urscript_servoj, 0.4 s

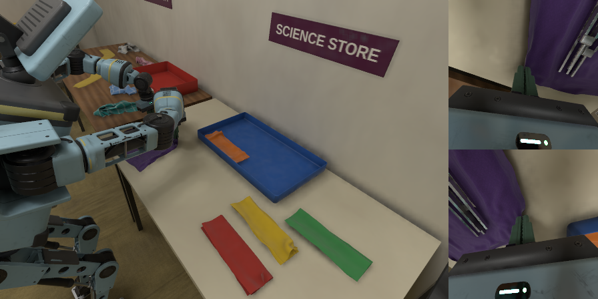R joints 108 -2 -87 56 77 -85 -27, 590 36 28, 3 0 -100, 100 -9 3, 2. L joints 121 39 -107 87 93 -70 -36, 574 229 26, 3 -5 -100, -99 -12 -2, 2. Torso joints 373. Base. Camera 105 -842 714, 53 58 -62, 75 -66 2
servoj([1.8926, -0.0404, -1.5234, 0.9715, 1.3525, -1.4874, -0.4666]) # right
rq_move(251) # right
servoj([2.1096, 0.6764, -1.8759, 1.5172, 1.6225, -1.2225, -0.6223]) # left
rq_move(251) # left
set_torso([0.373])
set_base([0.000, 0.000, 0.0000])

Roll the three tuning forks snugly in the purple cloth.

servoj([1.9402, 0.0306, -1.5613, 1.1742, 1.3355, -1.4819, -0.3788]) # right
rq_move(248) # right
servoj([2.1585, 0.7436, -1.8776, 1.6764, 1.5384, -1.2056, -0.5282]) # left
rq_move(248) # left
